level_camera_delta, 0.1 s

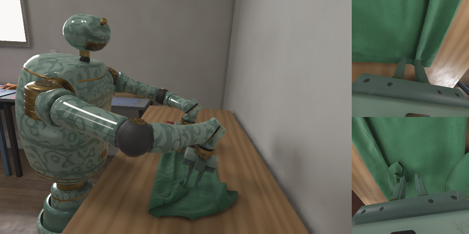R 78 464 697, -25 97 3, 96 25 -8, 24. L 38 468 975, -23 97 1, -97 -23 7, 24. Base. Camera 501, 1 30 95, 100 -5 0

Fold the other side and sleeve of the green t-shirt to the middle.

R511500499499500488504 L511500500499500489503 B500500500
